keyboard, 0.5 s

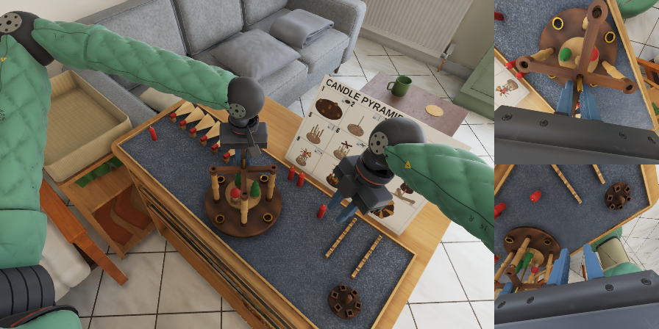R 207 578 323, -25 96 -9, 37 1 -93, 24. L 0 619 492, 0 100 0, -100 0 -4, 13. Camera 1566, 1 79 61, 100 -2 0

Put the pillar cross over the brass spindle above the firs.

L> f10 x12
